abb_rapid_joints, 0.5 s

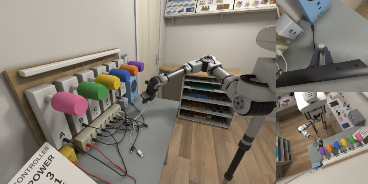R joints 68 105 -101 112 68 -68 85, 784 -170 915, 43 -28 -86, -55 -83 0, 16. Torso joints 629. Base. Camera 503 604 1391, 36 -83 -43, -92 -39 -2
MoveAbsJ [67.9,105.4,-101.3,112.1,68.4,-68.4,85.2], vmax, fine, tool0;
g_MoveTo 15.9;
Set_torso [629.5];
Set_base [0.0,0.0,0.0];

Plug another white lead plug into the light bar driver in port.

MoveAbsJ [65.5,100.6,-100.3,94.8,81.0,-54.6,39.3], vmax, fine, tool0;
g_MoveTo 0.0;
Set_torso [627.9];
